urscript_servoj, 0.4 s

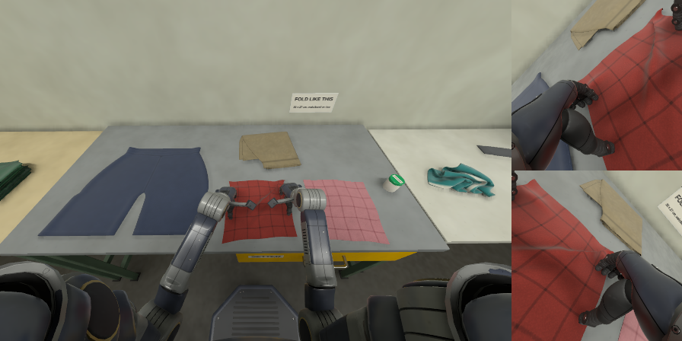R joints -76 12 72 104 -7 -71 -8, 467 -124 859, 0 0 -100, 99 15 0, 80, tips 15 -1 125, 21 94 125, 4 94 126, -12 95 122, -27 94 107. L joints 37 5 -60 106 -10 -74 23, 450 98 860, 0 0 -100, -100 2 0, 80, tips 15 1 124, 21 -94 126, 4 -94 125, -13 -95 122, -27 -94 107. Torso joints 634. Base. Head 0 50. Camera 110 0 1491, 64 0 -77, 0 -100 0
servoj([-1.3233, 0.2041, 1.2624, 1.8152, -0.1165, -1.2320, -0.1466]) # right
rq_move(42) # right
set_thumb([0.015, -0.001, 0.125]) # right
set_index([0.021, 0.094, 0.125]) # right
set_middle([0.004, 0.094, 0.126]) # right
set_ring([-0.012, 0.095, 0.122]) # right
set_little([-0.027, 0.094, 0.107]) # right
servoj([0.6380, 0.0812, -1.0395, 1.8490, -0.1703, -1.2877, 0.3949]) # left
rq_move(43) # left
set_thumb([0.015, 0.001, 0.124]) # left
set_index([0.021, -0.094, 0.126]) # left
set_middle([0.004, -0.094, 0.125]) # left
set_ring([-0.013, -0.095, 0.122]) # left
set_little([-0.027, -0.094, 0.107]) # left
set_torso([0.634])
set_base([0.000, 0.000, 0.0000])
set_head([0.0026, 0.8700])

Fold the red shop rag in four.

servoj([-1.3308, 0.1949, 1.2649, 1.8101, -0.1111, -1.2227, -0.1402]) # right
rq_move(43) # right
set_thumb([0.015, -0.001, 0.124]) # right
set_index([0.021, 0.094, 0.126]) # right
set_little([-0.027, 0.095, 0.107]) # right
servoj([0.6404, 0.0728, -1.0379, 1.8416, -0.1762, -1.2735, 0.3896]) # left
rq_move(44) # left
set_little([-0.027, -0.095, 0.107]) # left
set_base([0.000, 0.000, -0.0001])
